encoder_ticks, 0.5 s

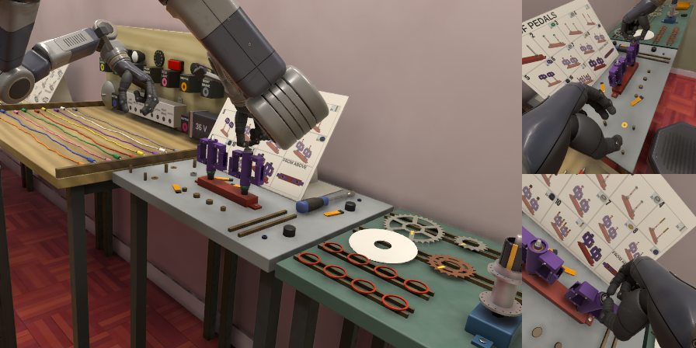R joints 45 44 -97 105 13 -75 58, 462 -78 136, 0 0 -100, 99 11 0, 0, tips 17 36 105, 19 55 107, 6 43 74, -10 40 65, -21 39 59. L joints 80 31 -60 93 74 -103 -37, 369 264 177, -32 -34 -88, -73 69 0, 33, tips 15 -23 124, 24 -71 125, 6 -70 125, -10 -40 66, -21 -39 60. Torso joints 690. Base. Camera -260 -757 390, 72 63 -30, 68 -73 9
2555,2553,942,3246,2198,1197,2703,0,17,36,105,19,55,107,6,43,74,-10,40,65,-21,39,59,2962,2396,1368,3104,2893,880,1629,33,15,-23,124,24,-71,125,6,-70,125,-10,-40,66,-21,-39,60,690,0,0,2048

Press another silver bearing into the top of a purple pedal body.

2562,2541,928,3230,2184,1218,2704,0,17,37,106,19,57,108,6,43,74,-10,40,66,-21,39,59,2961,2396,1368,3103,2893,881,1629,33,15,-23,125,24,-70,125,6,-70,125,-10,-40,66,-21,-39,60,690,0,0,2048
